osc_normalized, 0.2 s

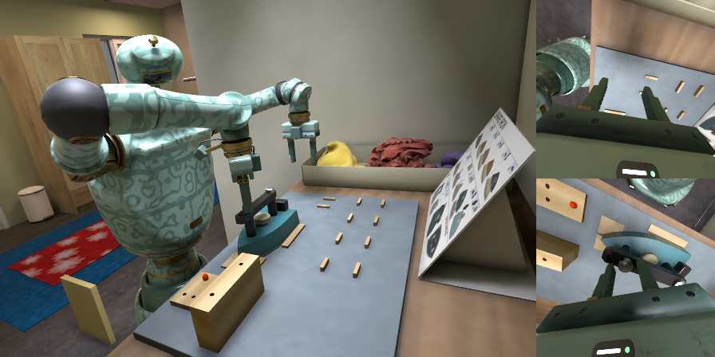R 438 -105 950, 1 0 -100, -58 81 0, 38. L 439 251 952, -1 0 -100, 100 -1 -1, 60. Base. Camera 824 -659 1226, -48 82 -31, 88 46 -13

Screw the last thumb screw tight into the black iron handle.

[0.000, 0.000, 0.000, 0.000, 0.000, 0.000, 0.73, 0.000, 0.000, 0.000, 0.000, 0.000, 0.000, -0.09, 0.000, 0.000, 0.000]
